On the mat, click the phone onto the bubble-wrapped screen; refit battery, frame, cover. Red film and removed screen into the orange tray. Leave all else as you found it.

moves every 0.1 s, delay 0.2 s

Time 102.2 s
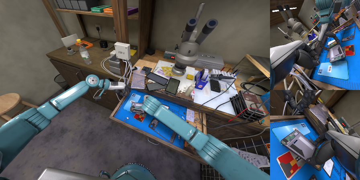C549 R519634330500600501524499597058t514509624i521580625m504583625e570600261 L489619345541591508411542483000t516458621i521446623m504443624e404585284

R500502501500519500500 L516507502
R500501501500513499500 L516508502
L515509502
L515509502
L515509503
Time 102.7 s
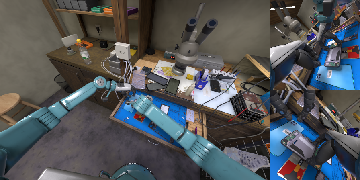C549 R520635330501600501552499586058t514509624i521580625m504583625e562600262 L497623346541591508411542483011t515466625i521440625m504440625e411588286

L514509504
L514509504
L514510504
L513511504
L513511505
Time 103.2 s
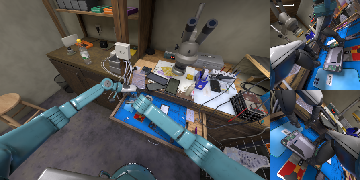C549 R520635330501600501551499586058t514509624i521580625m504583625e562600262 L505628347541591508411542483011t515466625i521440625m504440625e419590288

L513511505
L513511505
L512510505
L508506503
L504502501
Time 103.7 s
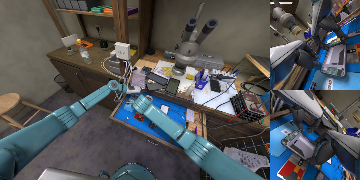C549 R520635330501600501551499586058t514509624i521580625m504583625e562600262 L512634350541591508411542483011t515466625i521440625m504440625e428591290

hold
hold
R499509496501500501500 L505503497
R497517493502500500500t502518498i500489499m500494499 L509506494
R498516494t501517499i500490499 L512507492
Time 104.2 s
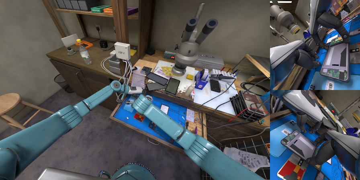C549 R520635330501600501551499586058t514509624i521580625m504583625e562601261 L514635350541591508411542483011t515466625i521440625m504440625e430591290

R499509498502500500500e502501498 L511507494
R500505499501500500500t501516499 L510507494
Ri500491499m500495499 L509508495
R500502500 L505508497
L502508499
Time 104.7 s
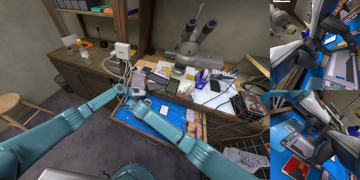C549 R519641328501600504551496586057t514509624i521580625m504583625e563602259 L520639347541591508411542483011t515466625i521440625m504440625e433593288

Rt502515499 L500508500
L500510500t500502500
Lt500505501
hold
Lt500510502
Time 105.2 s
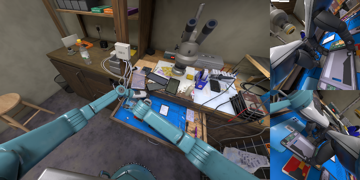C549 R519641328501600503551497586057t514509624i521580625m504583625e563602260 L521642347541591508411542483005t515460623i521440625m504440625e435594288

Lt500511503
Lt499512503
R500502498 Lt499513503
R499502497 L499507499t499514503
R498502496 Lt499515504
R497502495 Lt499515504
R497502495 Lt499516504
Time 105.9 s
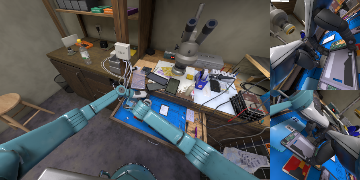C549 R518641328501600504551497586057t514509624i521580625m504583625e563602259 L521641347542591508411542483007t515462623i521440625m504440625e435594288

R497502495 Lt499517503
Lt499517503
Lt499518503
R498502497498500500500 Lt499519503
R498501498497500501500
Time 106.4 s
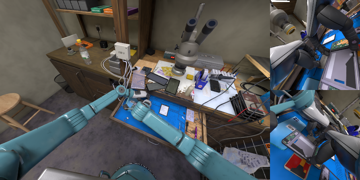C549 R518641326501600504551496586057t514512624i522583626m505586625e562603258 L521641347542591508411542483008t516463624i521440625m504440625e435594288

R498500498496500502500 Lt498520503
R499499498 Lt498520503
R499499498 Lt498521503
R499499499
R500500501 Lt498521503
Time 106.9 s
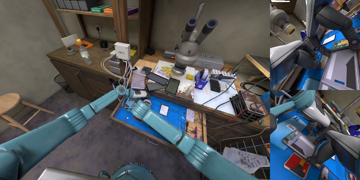C549 R518640326500600501552499586057t515513624i522584626m505587625e562603259 L521641347542590508411543483009t516464624i521440625m504440625e435594288

R501500502 Lt498522503
R502500503 L497510499500500501500
R502501504501500499500 Lt498522502
R501502503502500499500 Lt497523502
R500503500503500499500
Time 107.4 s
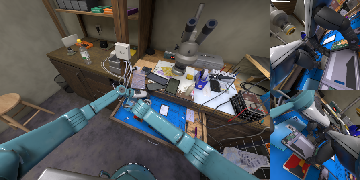C549 R518640327500600500551500586057t515510624i522581625m504584625e562602260 L522641347542590508411543483010t516465624i521440625m504440625e435594288

R499503497
R498503496 L496510499
R497503495 Lt498522503
R496502494
Lt497522503
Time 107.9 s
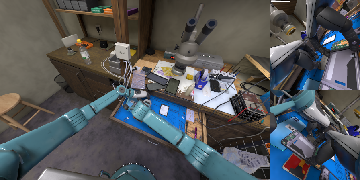C549 R518641327501600504551496586057t515510624i522581625m504585625e562603258 L522641347542590508411543483011t515466624i521440625m504440625e435594288

hold
R498502497498500501500
R498501498496500501500
R498501498496500501500
R498500498496500502500
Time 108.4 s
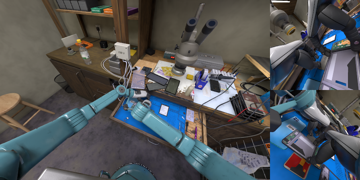C549 R518641326501600503552497586057t515513624i522584626m505587625e562603258 L522640347542590508411543483012t516467624i521440625m504440625e435594288

R498499497
R498499497497500501500
R498500497497500501500 Lt496521502
R498502498497500502500
R498502498
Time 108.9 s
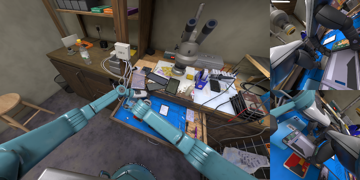C549 R518640326499600499552501586057t515513624i522584626m505587625e561603259 L522640347542590508411543483012t516467625i521440625m504440625e435593288

R498502498498499501500
hold
Lt496520502
R499503498499500500500
hold
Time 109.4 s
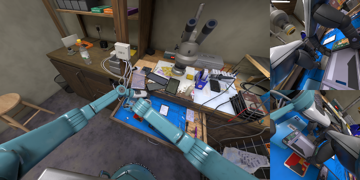C549 R517640326497600496551504586057t515513624i522584626m504587625e561602259 L522640347542590508411543483011t515466624i521440625m504440625e435594288

hold
R498502498 Lt496520502
hold
R498502498
R498502498 Lt496520502
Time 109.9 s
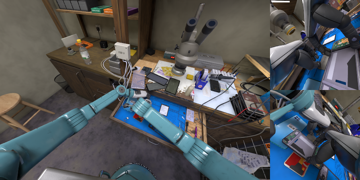C549 R517639326497600496551505586057t515513624i522584626m504587625e561602259 L522641347542590508411543483011t515466624i521440625m504440625e435594288

R498502497
hold
R499504498
R499504499
hold
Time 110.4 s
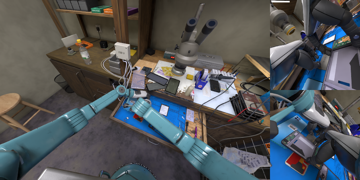C549 R517639325497600496551505586052t515513624i521574625m504587625e561602259 L522641347542590508411543483011t515466624i521440625m504440625e435594288

hold
R499502499 Lt497519502
R499501498
R498501498
R498502498 Lt497519503
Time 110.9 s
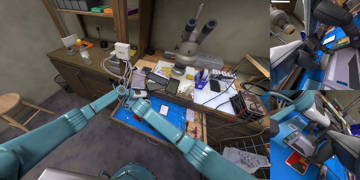C549 R517639325497600496551505586050t516515624i521571624m504589626e561603259 L521641347542590508411543483011t515466623i521440625m504440625e435594288

R498502497
R498502497
R498503497
R498504497
R498505497
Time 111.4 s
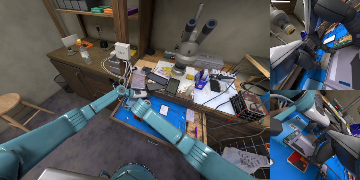C549 R516639324497600496551505586050t516515624i521571624m504589625e561603259 L521641347542590508411543483011t515466623i521440625m504440625e435594288

R498505497501500499500
R498504498
R498502498501500500500 Lt497518503
hold
Lt498518503
